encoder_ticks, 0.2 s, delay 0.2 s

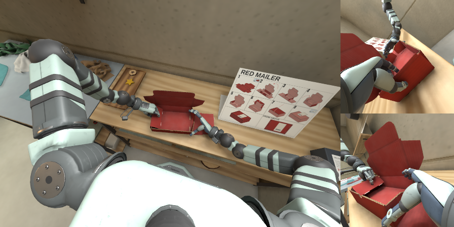R joints 59 42 59 96 -36 -16 -55, 401 3 841, -24 91 -33, 90 34 27, 81, tips 2 -20 97, 18 109 91, 3 109 91, -11 113 87. L joints 112 40 -3 108 -39 -20 -107, 391 199 831, 5 -28 -96, -20 94 -28, 17, tips 13 -20 104, 12 -61 105, 5 -37 59, -8 -34 53. Torso joints 747. Base. Head 17 62. Camera 115 19 1461, 45 14 -88, 30 -95 0
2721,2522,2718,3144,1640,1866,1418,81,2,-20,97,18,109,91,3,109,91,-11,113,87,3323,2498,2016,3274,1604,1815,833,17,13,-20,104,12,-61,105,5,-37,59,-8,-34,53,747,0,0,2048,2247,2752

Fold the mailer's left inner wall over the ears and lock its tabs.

2721,2521,2718,3142,1644,1867,1425,81,2,-20,98,18,109,91,3,109,92,-15,111,88,3348,2492,2014,3288,1636,1822,838,1,13,-27,103,13,-54,104,5,-37,60,-8,-34,53,747,0,0,2048,2247,2751
